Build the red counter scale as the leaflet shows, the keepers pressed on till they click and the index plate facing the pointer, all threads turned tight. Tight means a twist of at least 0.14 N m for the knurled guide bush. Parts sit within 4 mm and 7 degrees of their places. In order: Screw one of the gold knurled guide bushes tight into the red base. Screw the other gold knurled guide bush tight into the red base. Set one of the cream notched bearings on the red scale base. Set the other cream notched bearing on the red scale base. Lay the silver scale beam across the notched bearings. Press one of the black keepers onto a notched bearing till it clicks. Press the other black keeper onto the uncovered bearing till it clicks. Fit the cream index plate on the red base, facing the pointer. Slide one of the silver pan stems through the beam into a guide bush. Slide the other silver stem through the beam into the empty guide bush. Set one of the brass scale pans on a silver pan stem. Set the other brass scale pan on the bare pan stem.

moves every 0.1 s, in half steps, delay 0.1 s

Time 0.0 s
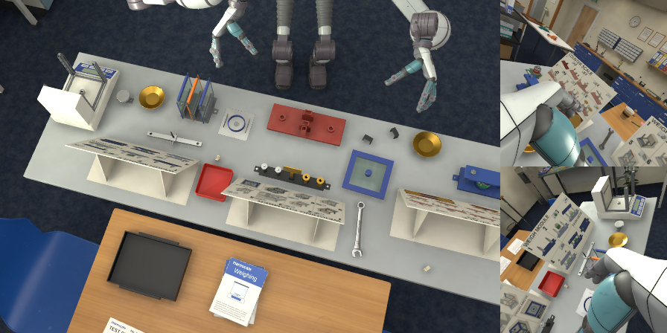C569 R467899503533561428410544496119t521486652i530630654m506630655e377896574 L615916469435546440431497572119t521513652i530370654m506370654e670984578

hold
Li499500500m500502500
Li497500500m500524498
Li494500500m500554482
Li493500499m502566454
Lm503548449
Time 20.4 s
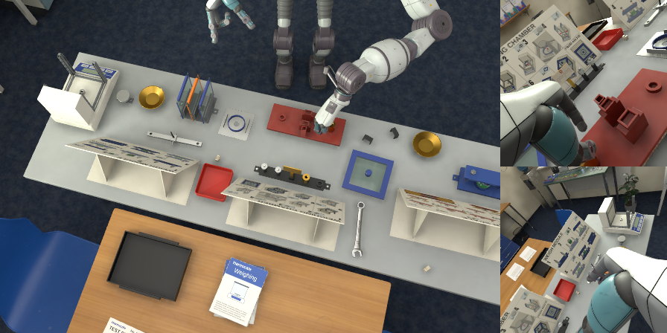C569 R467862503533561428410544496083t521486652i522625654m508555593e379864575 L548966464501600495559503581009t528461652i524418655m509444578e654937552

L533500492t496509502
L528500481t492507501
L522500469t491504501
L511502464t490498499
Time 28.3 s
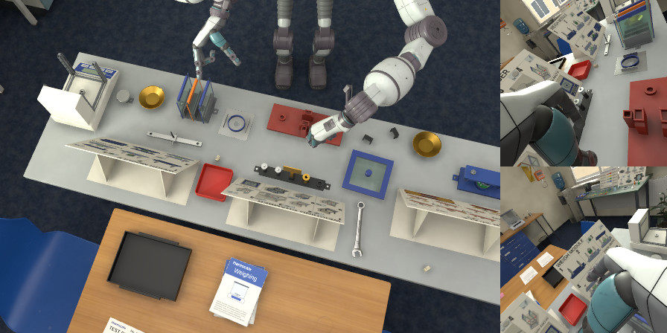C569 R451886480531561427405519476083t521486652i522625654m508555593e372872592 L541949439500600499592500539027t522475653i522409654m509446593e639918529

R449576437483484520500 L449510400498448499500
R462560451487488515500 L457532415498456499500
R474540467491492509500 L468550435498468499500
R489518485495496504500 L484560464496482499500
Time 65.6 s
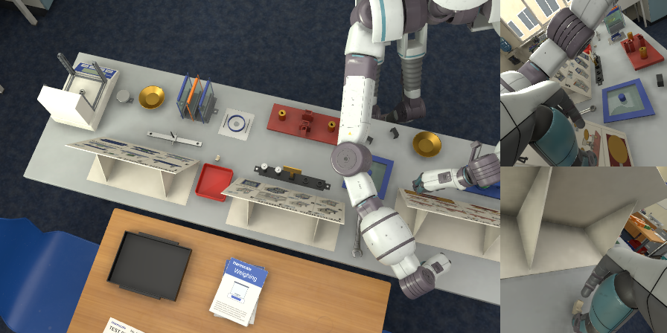C569 R635978327505600503589495545018t521531653i523585654m509554593e565915408 L630937390499600500600501505027t521475653i522409655m509446592e752908442

Rt500501500i500499500m500500499
Rt500498500
Ri499504501m500500501
Rt500500501i500500501m500500501
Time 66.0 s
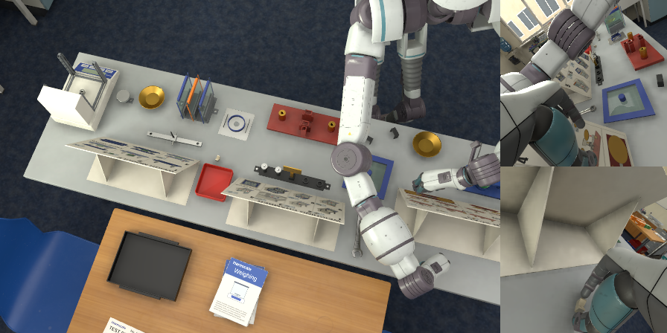C569 R635979327505600503589495545016t522533653i523584654m509554592e565915409 L630937390499600500600501505027t521475653i522409655m509446592e752908442

Rt500505500i500495500
Rt500509500i501492500
Rt500511500i501490500
Rt500504500i501495500
Rt500499500i500498500
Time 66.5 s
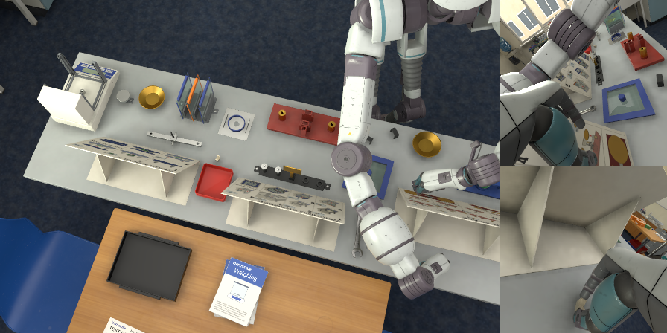C569 R635979327505600503589495545006t522539653i524577655m509554593e565915409 L630937390499600500600501505027t521475653i522409655m509446592e752908442

Rt500503498i500495498m500500499
Rt501508497i501491497m500500496
Rt501511497i502490497
Rm500500496
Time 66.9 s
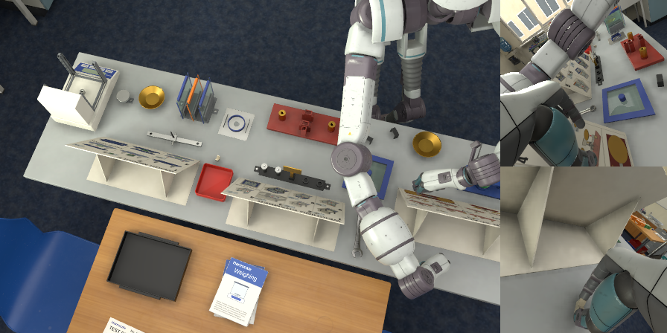C569 R635979327505600503589495545005t522539653i524575655m509554590e565915409 L630937390499600500600501505027t521475653i522409655m509446592e752909442

Rm500500496
Rm500500496
Rm500500496
R500496500 L500498500
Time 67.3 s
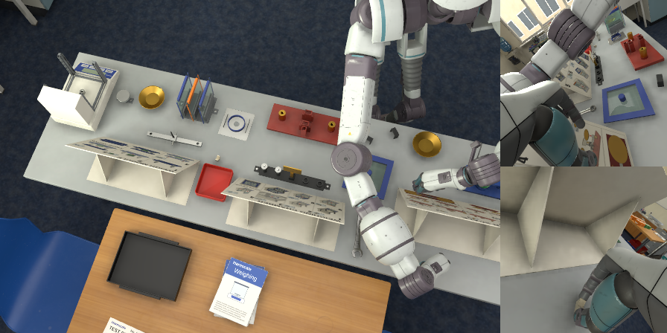C569 R635979327505600503589495545005t521540653i524575655m509554586e565915409 L630937390499600500600501505027t521475653i522409655m509446592e752908442

R500480500m500500496e491486496 L500484500
R500458500500502500500 L500470500
R498430499500508500500m500500496 L500464500
R499410502500512500500 L499470502
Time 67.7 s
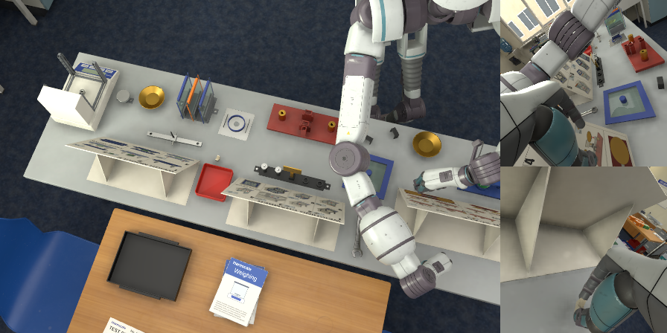C569 R635973327505600502590495544005t521540653i524575655m509555581e563913408 L630933390498600500600502505027t521475653i522409655m509446592e752907441

R500388500500514500500m500501498 L499480502
R500378500500516500500e460458494
R500376500501518498500e462454495
R500378500501518498500e469454495
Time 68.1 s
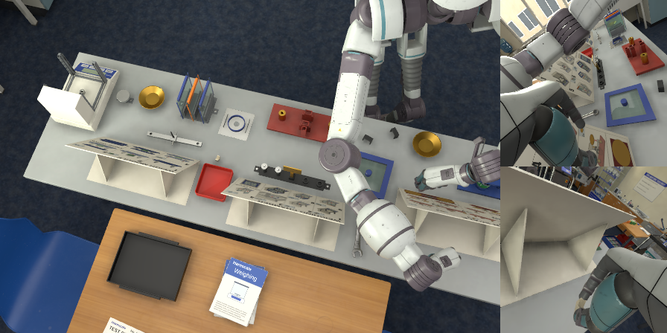C569 R635948327505600501594495533005t521540653i524575655m509555579e554906407 L630930390499600500600501505027t521475653i522409655m509446592e752905440

R500386500500518500500e476456495
R502398501500516500500e482460494
R500422500501512498500
R500450500501508498500
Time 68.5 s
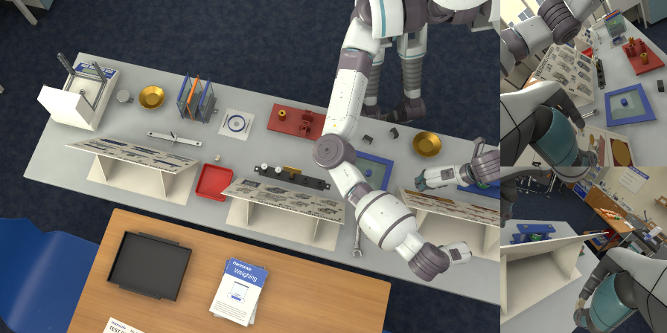C569 R635924327505600501598495521005t521540653i524575655m509555579e548897406 L630930390499600500600501505027t521475653i522409655m509446592e752905441

R500474500
hold
hold
Rt502510497
hold
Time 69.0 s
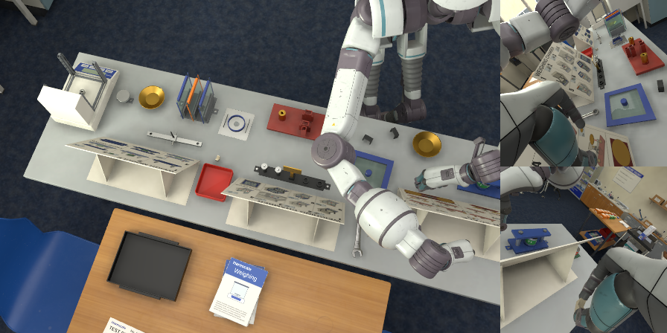C569 R635919327506600501598494518005t521540653i524575655m509555579e547894406 L630930390499600500600501505027t521475653i522409655m509446592e752905440

B499499499
B495496497
B490493495
B486489492
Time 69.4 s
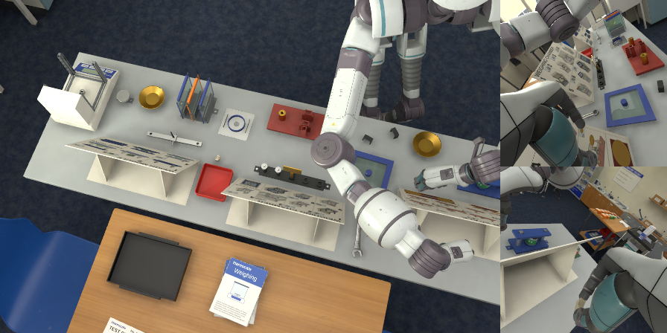C569 R634920328505600501598494518005t522540653i524575655m509555579e546894407 L629930390498600500600502505027t521475653i522409655m509446592e751905441

R495496504 B481485489
B476482487
B472479485
B468476482
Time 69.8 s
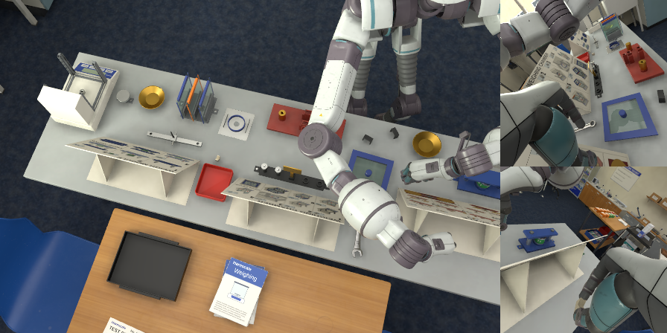C569 R620920335505600501599494515005t522540653i524575655m509555579e535894417 L617930398498600500600502502027t521475653i522409655m509446592e741905444

B464474480
B460471478
B458469476
B455467475
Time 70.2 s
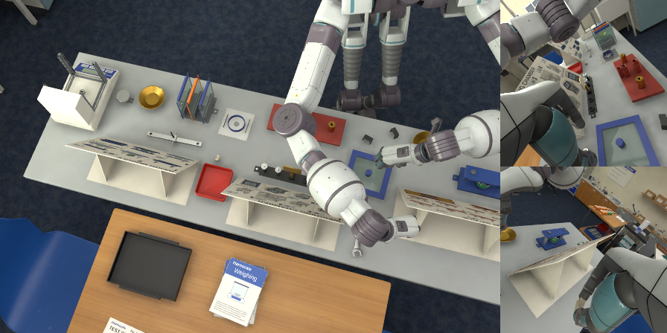C569 R594920349506600501599494509005t522540653i524575655m509555579e514894436 L595930412498600500600502496027t521475653i522409655m509446592e721905451

B453466474
B451464473
B450463472
B449463472
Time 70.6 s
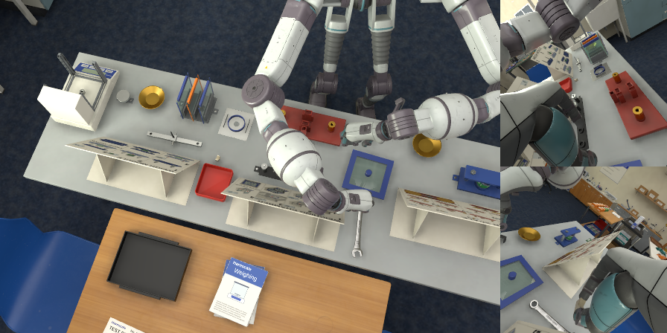C569 R561920371506600500600494501005t522540653i524575655m509555579e488894464 L566930434499600501599501488027t521475653i522409655m509446592e696905463

B449463471
B449463471
B450464472
B451465473
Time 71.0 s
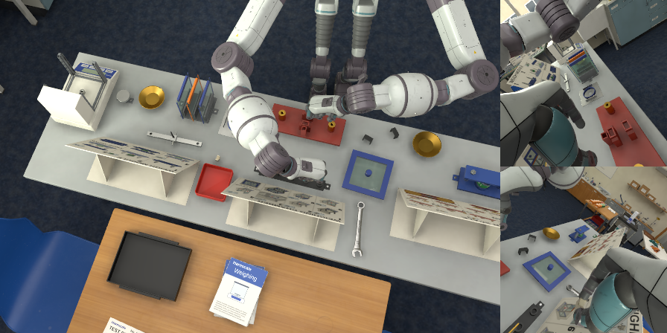C569 R526919398506600499600494493005t522540653i524575655m509555579e462894497 L538930460499600501598501479027t521475653i522409655m509446592e669905477

B453465474
B455467475
B458469477
R501500498502500501500 B461471478
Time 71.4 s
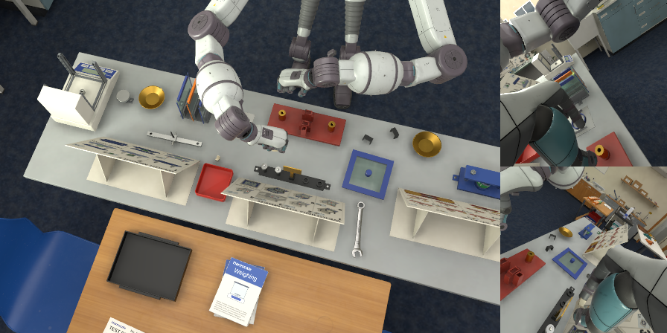C569 R497919426506600499599494485005t522540653i524575655m509555579e441894529 L513930487499600501596501471027t521475653i522409655m509446592e646905493

B464473480
B468476482
B472480484
R502502497 B477483487
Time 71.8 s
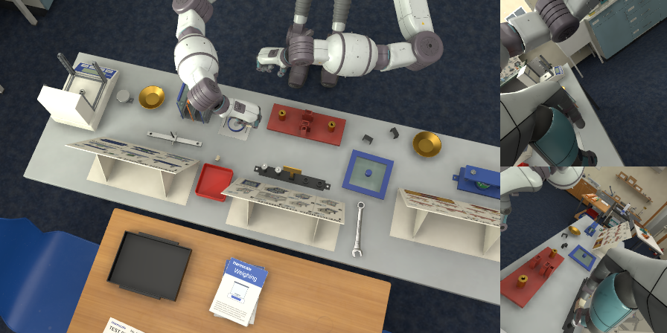C569 R476919448506600499598494479005t522540653i524575655m509555579e427894555 L496930508499600500594501466027t521475653i522409655m509446592e629905506

B481486490
B486489492
Rt503509498i501490497 B491493494
B496497497
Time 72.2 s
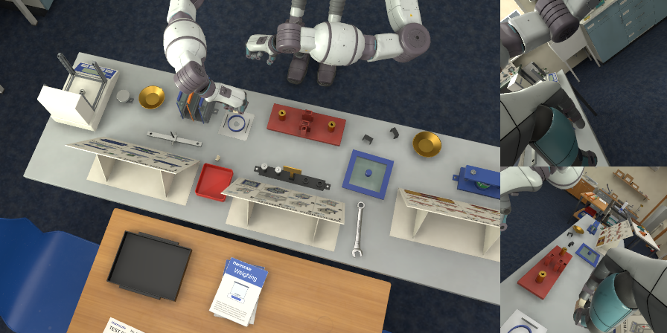C569 R466919461505600499597494475005t522540653i524575655m509555579e420894569 L487930521499600500593501462027t521475653i522409655m509446592e620905514

hold
hold
R520510500 L514500490503490500500
R542520503500502500500t500510497 L526498484507478497500
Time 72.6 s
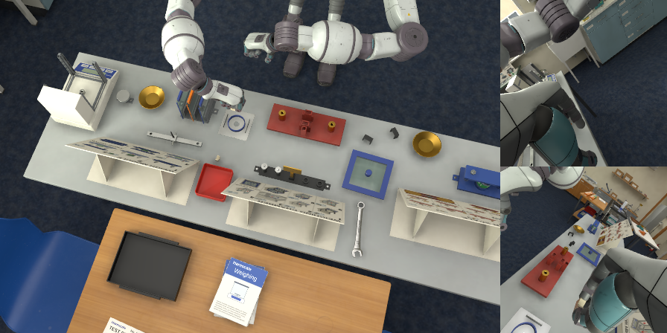C569 R464920462505600499597495475005t524540653i524575655m509555579e419894571 L486930522499600501592501462027t521475653i522409655m509446592e619905515

R571536507500504500500 L545496475512466497500
R594546506500504500500 L563496464515454496500
R610556505500504500500e521536495 L573496456518446498500
R617558505500506500500 L578494453520442500500
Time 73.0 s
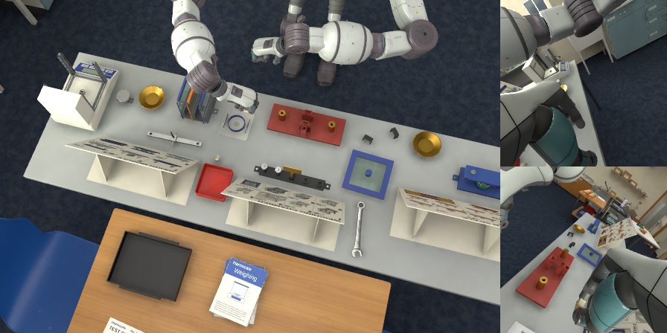C569 R478927464505600499596495473005t523540653i524575655m509555579e422900570 L495929517500600509599501486027t521475653i522409655m509446592e630905517

R617558508500506500500 L580494454519442501500
R615558508498504499500 L580496456519442504500e597490540
R616556506498504499500 L580496456518440506500
R616558506498506499500e540532485 L580496456519440508500
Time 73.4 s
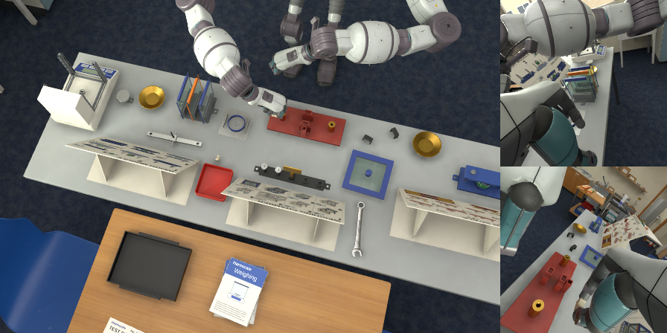C569 R504939465505600499595495469005t523540653i524575655m509555579e429908568 L512928507492597523595501530027t521475653i522409655m509446592e650904525

R610556507498506499500 L582496458516440512500
R596552507 L582496458515442513500
R563546505498502499500t500509498 L582496458512442514500
R529540504 L581498459512440514500
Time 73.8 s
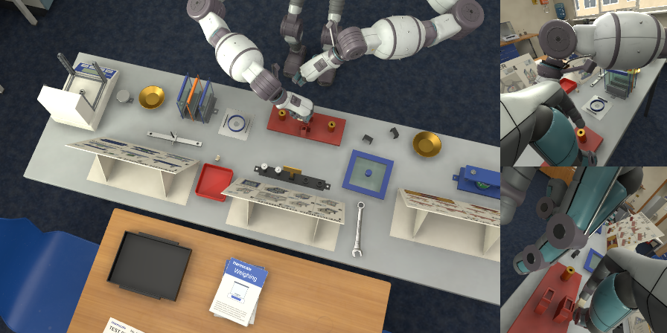C569 R528951466505600499594495466005t523540653i524575655m509555579e439915564 L529927497473592528573501569027t521475653i522409655m509446592e670902537

R507522500 L579498461511440515500e577478565
R500506500500500500500 L579496461509440519500
L580496464506442519500
L582498465504442518500
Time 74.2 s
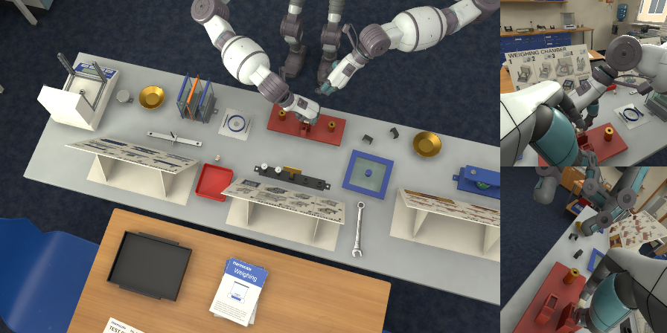C569 R531957466505600499593494465005t522540653i524575655m509555579e441918564 L546925488451585518535500594027t521475653i522409655m509446592e687898551

L580498464502440518500
L577498464499440519500
L576498466496440519500
L576498466496440519500
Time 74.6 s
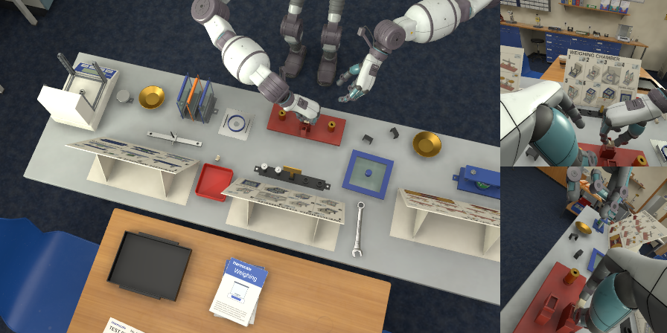C569 R532957466505600499594495465005t522540653i524575655m509555579e441918564 L563924479436576494491500600027t521475653i522409655m509446592e698894563

L574498465493440520500e514498525
L573498463490440517500e508502513
L566500469490442515500
L560500471489448512500
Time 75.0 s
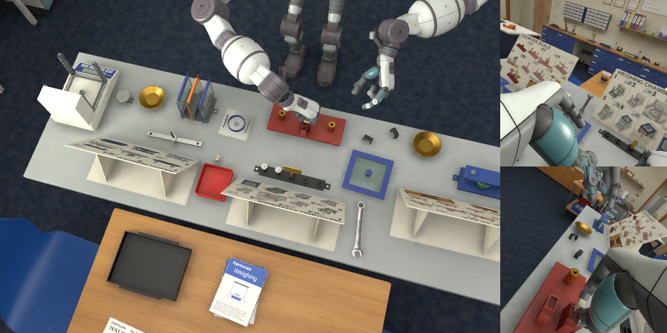C569 R531956466505600499594495465005t522540653i524575655m509555579e441918564 L579923470434565462449500586027t521475653i522409655m509446592e702893570

L543500477491460509500
L528502485494474505500
L514502490497486500500
hold
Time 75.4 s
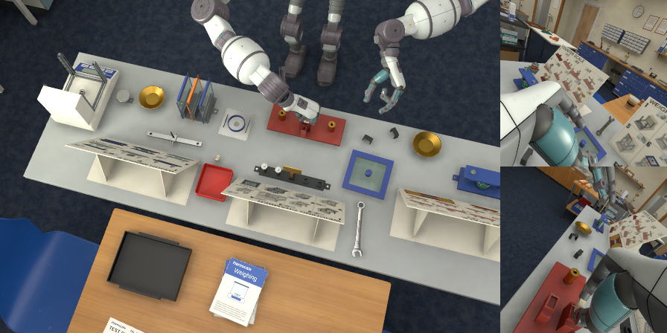C569 R531957466505600499593495465005t522540653i524575655m509555579e441918564 L590922464444557440427499568027t521475653i522409655m509446592e701897569

L498500499500498500500
hold
hold
L500502500
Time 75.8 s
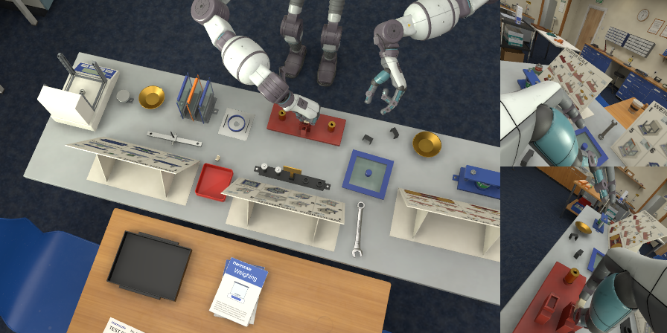C569 R531957466505600499594495465005t522540653i524575655m509555579e441918564 L590923464446557438425500566027t521475653i522409655m509446592e700898569

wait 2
L499502502
hold
Rt499510497
hold
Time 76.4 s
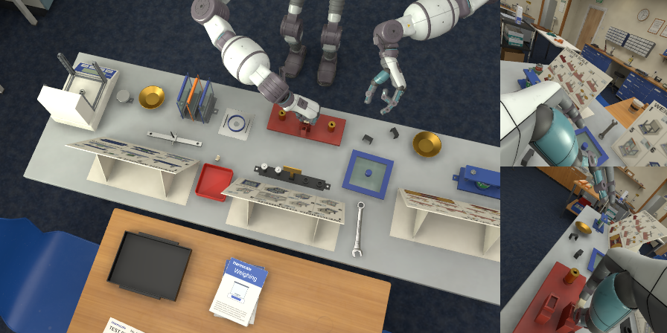C569 R531957466505600499594495465005t522540653i524575655m509555579e441918564 L590923464446557438425500566027t521475653i522409655m509446592e700898569

hold
R498504499
R496508499
R494510501
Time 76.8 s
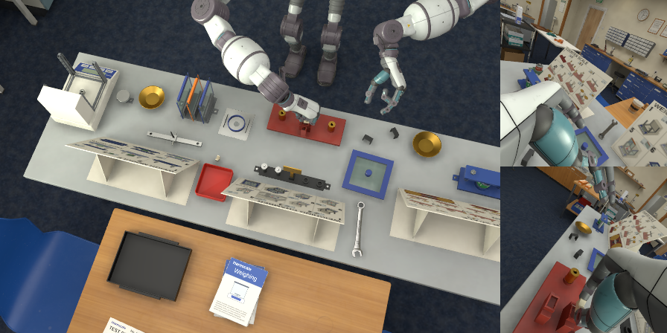C569 R531957466505600499594495465005t521540653i524575655m509555579e441918564 L590923464446557438425500566027t521475653i522409655m509446592e700898569

R494508501t502509498
R497508500501498498500
R498508499
R500508500500500500500
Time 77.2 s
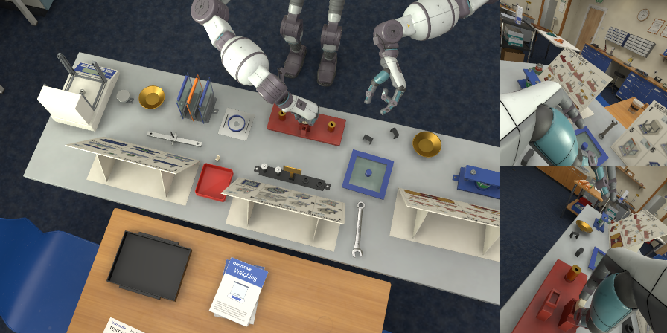C569 R530959466506600499594494466005t521540653i524575655m509555579e441919565 L590923464446557438425500566027t521475653i522409655m509446592e700898569

R500506500
R500508500
R500508500
R500508500
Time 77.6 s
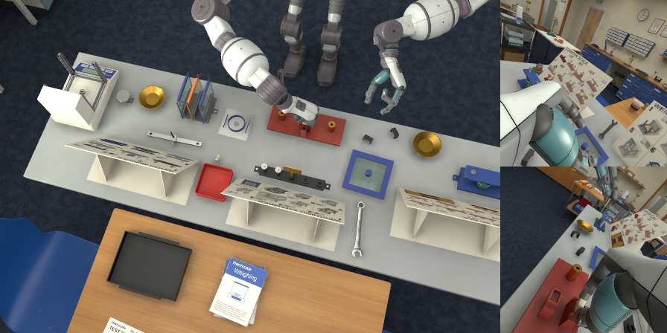C569 R530960466506600499594494466005t521540653i524575655m509555579e441920565 L590923464446557438425500566027t521475653i522409655m509446592e700898569

hold
R500502500
hold
hold
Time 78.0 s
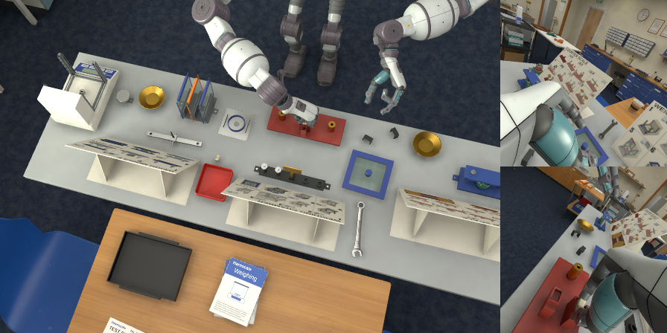C569 R530961466506600499594494465005t521540653i524575655m509555579e441921565 L590923464446557438425500566027t521475653i522409655m509446592e700898569

hold
hold
R497502500
hold
hold
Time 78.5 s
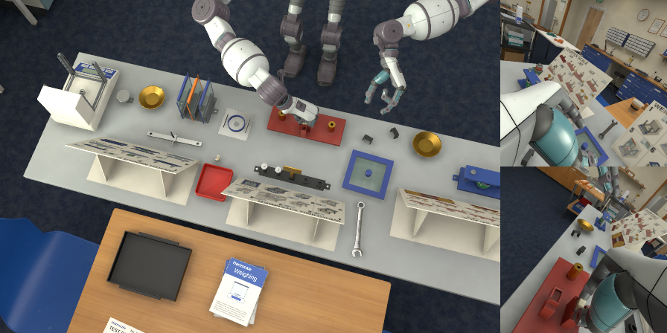C569 R530961466506600499594494466005t521540653i524575655m509555579e441921565 L590923464446557438425500566027t521475653i522409655m509446592e700898569

R500500500
hold
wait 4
R497502500t501506498i501493498
Rt500501500i500498500
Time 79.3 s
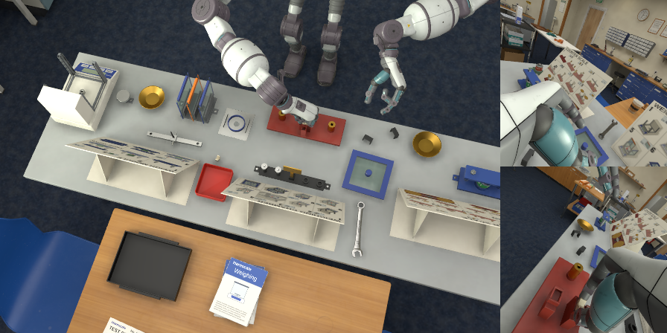C569 R530961467506600499594494465005t521540653i524576655m509555579e441921565 L590923464446557438425500566027t521475653i522409655m509446592e700898569

Rt500499500i500501500
hold
R500500500t500499500
R500496500t500498500i500500499
R500482500t500496500i499503500
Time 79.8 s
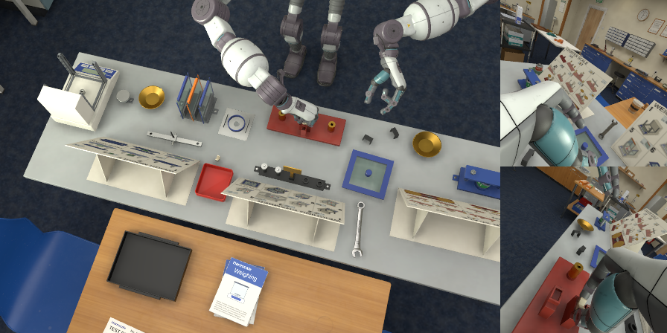C569 R530961467506600499594494465007t521539653i523578655m509555579e441921565 L590923464446557438425500566027t521475653i522409655m509446592e700898569

R500470500t500493500i499508500m500499505
R500464500t500491500i499510500
R500468500m500499509
R500480500m500500508
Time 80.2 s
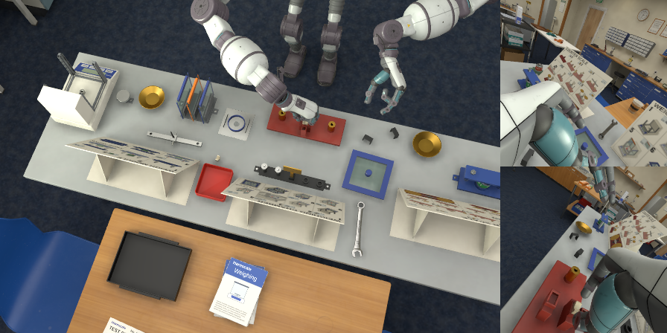C569 R530956467506600499594494466017t521532653i523585655m509554583e440919565 L590923464446557438425500566027t521475653i522409655m509446592e700898569

Ri500501500m500500507
Rm500500503
Rm500500503
hold
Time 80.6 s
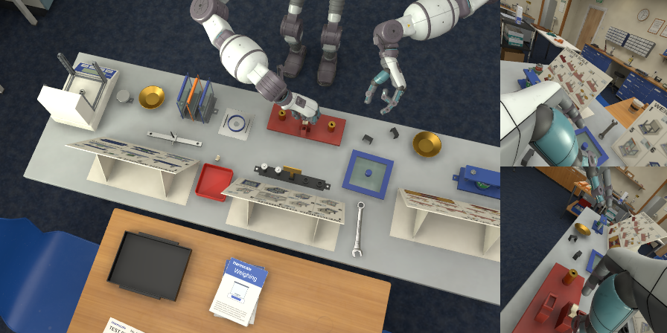C569 R530954467506600499594494465022t521528653i522588655m509554591e440918564 L590923464446557438425500566027t521475653i522409655m509446592e700898569

hold
hold
R503500500
hold
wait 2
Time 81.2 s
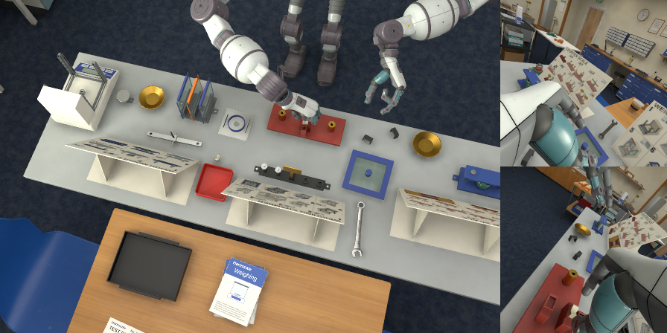C569 R530954467506600499594494466022t521528653i522588655m509554593e440918564 L590923464446557438425500566027t521475653i522409655m509446592e700898569

R490498497503510500500t500503500i500497500
R479494492507522497500
R465492487508538496500t501511498i501489498m500500497
R454490485512550494500t500501500i500498500m499500500
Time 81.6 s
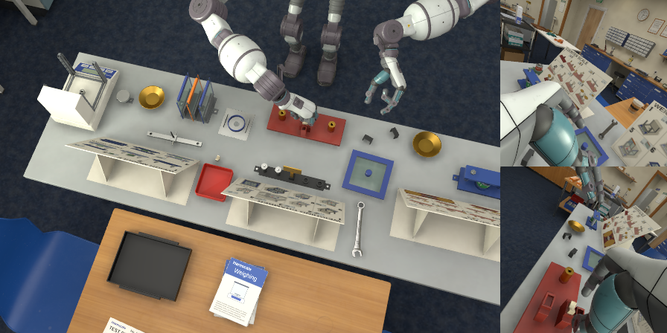C569 R527953465507600502589495455018t521531653i523586655m509554593e439917565 L590923464446557438425500566027t521475653i522409655m509446592e700898569

R446490483513556492500t501504499i501495499m499500500e460496525
R443488484513560489500t501510498i502489498m500500497e457496529
R441490483511562488500t500499500i500501500m500500501
R441492483509562487500t499495501i499506501
